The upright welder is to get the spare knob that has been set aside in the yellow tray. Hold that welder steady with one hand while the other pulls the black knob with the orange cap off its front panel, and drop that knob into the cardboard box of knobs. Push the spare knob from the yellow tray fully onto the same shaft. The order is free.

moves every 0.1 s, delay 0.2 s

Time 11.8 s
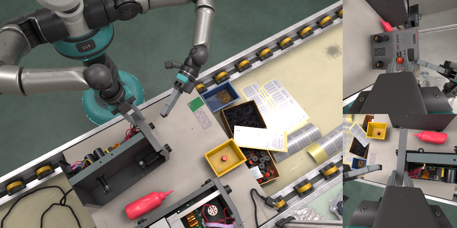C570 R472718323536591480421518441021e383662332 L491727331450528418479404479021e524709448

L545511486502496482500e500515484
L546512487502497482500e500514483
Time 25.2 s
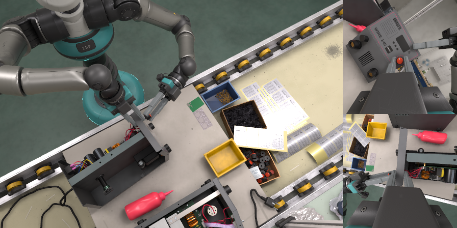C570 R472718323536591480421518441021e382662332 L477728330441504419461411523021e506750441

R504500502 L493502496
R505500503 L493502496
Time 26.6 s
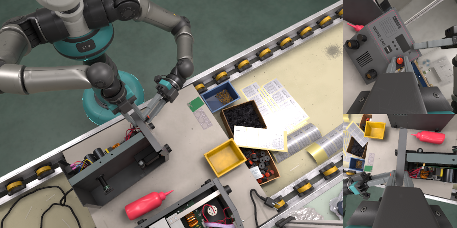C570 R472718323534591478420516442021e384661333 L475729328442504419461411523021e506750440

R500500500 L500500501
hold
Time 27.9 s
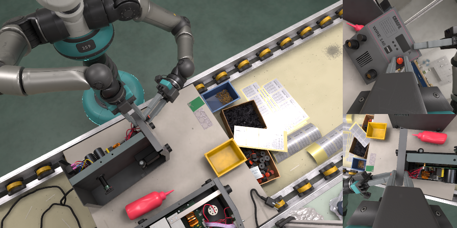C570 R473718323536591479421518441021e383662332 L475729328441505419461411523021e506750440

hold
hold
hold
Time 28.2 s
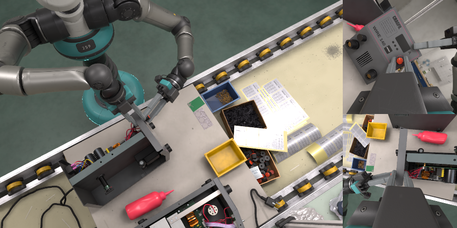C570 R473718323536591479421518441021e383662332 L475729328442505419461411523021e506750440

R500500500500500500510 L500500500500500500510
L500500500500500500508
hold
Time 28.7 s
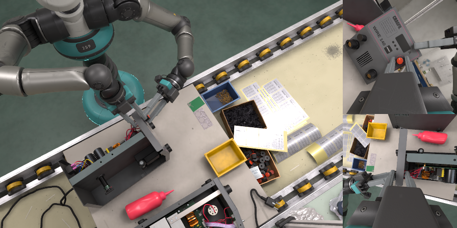C570 R473718323537591480421519442031e383662332 L475729328442505419461411523029e506750440

R497495500 L504499504500501500500
R495490502 L509498507500501500516
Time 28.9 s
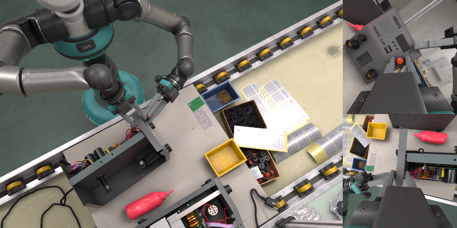C570 R473718323537591480421519441031e383662332 L475729328442505419461411523029e506750440

R493482504 L515496510
R491476505 L519496513
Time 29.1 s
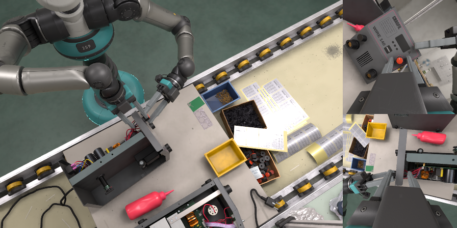C570 R472717323536591479421518441043e383662333 L475728329441505419461411523037e506750441

R490474506 L521496515
R491478505 L519496513
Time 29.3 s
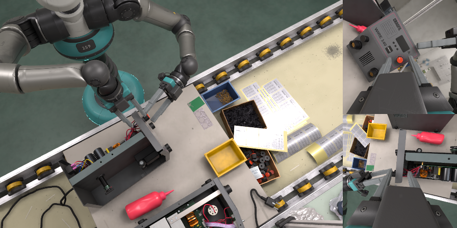C570 R471713324536591479421518441044e381660333 L479728331441505419461411523049e506749442

R494484504 L513496509
R497491502 L508498505
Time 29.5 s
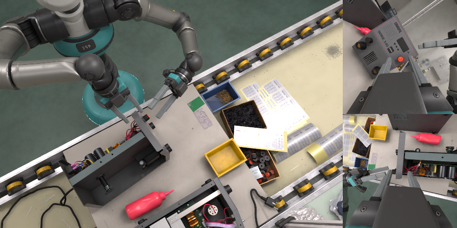C570 R468708325536591479421517441044e379658334 L483727335441505419461411524049e506749445

R499496501
L501500500
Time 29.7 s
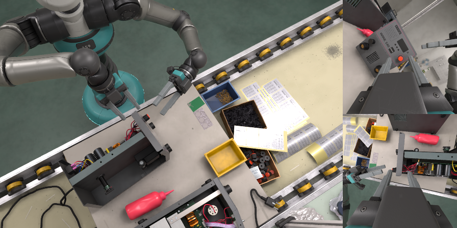C570 R467704326536591479421517441044e378657335 L486726337441505420461411524049e506748446

hold
hold
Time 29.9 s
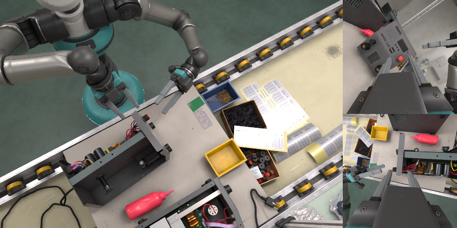C570 R467703326536591479421517441044e377656335 L487726337441505419461411524049e506748446

hold
hold
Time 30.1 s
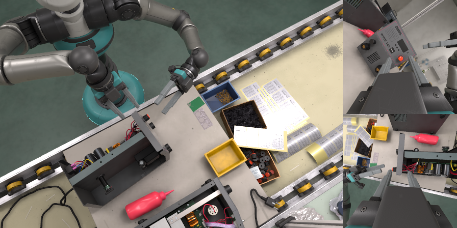C570 R467703326536591479421517441044e377656335 L487726337441505420461411524049e506748446

hold
hold
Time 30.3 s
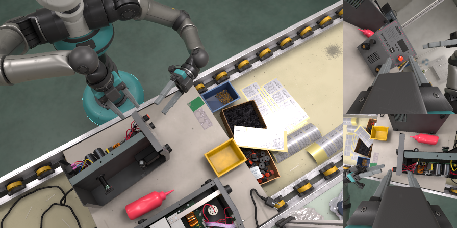C570 R467703326536591479421517441044e377656335 L487726337441505420461411524049e506748446

hold
hold
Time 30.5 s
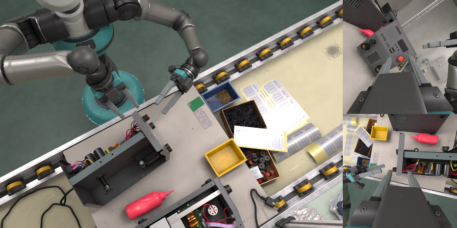C570 R467703326536591479421517441044e377656335 L487726337441505420461411524049e506748446

hold
hold
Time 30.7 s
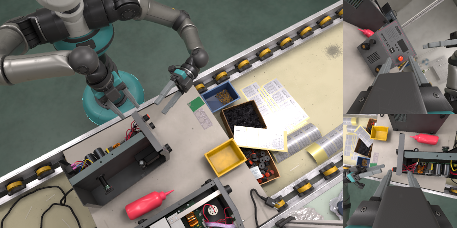C570 R467703326536591479421517441044e377656335 L487726337441505420461411524049e506748446

done
